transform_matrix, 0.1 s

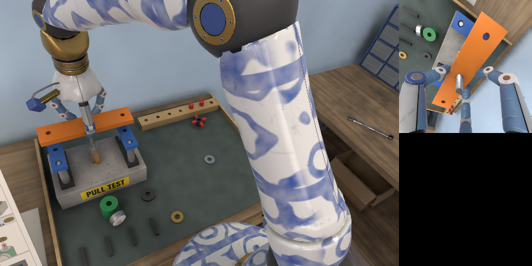R 535 199 992, 8 0 -100, 100 1 8, 48, tips 0 -40 146, 24 15 145, -24 15 145. Base. Camera 42 229 1453, 56 -40 -73, -47 -88 11
matrix: -0.007 0.997 0.079 0.535 1.000 0.007 0.003 0.199 0.002 0.079 -0.997 0.992; gripper: 0.048; thumb: 0.000 -0.040 0.146; index: 0.024 0.015 0.145; middle: -0.024 0.015 0.145
base: 0.000 0.000 0.000

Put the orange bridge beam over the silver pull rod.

matrix: -0.007 0.997 0.078 0.535 1.000 0.006 0.003 0.199 0.002 0.078 -0.997 0.992; gripper: 0.032; thumb: 0.000 -0.020 0.141; index: 0.023 0.003 0.142; middle: -0.023 0.003 0.143
